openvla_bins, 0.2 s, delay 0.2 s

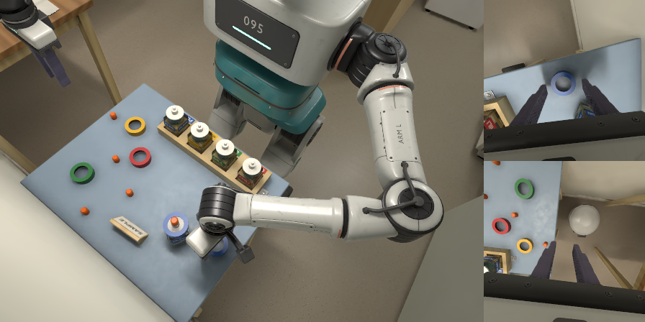R -463 -214 770, -9 46 88, -79 -58 22, 36. L -63 198 747, -9 46 88, -67 62 -40, 76. Base. Camera 800, 9 -46 -88

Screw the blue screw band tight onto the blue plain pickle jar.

128 128 128 128 128 128 72 128 132 139 128 128 128 152 128 128 128
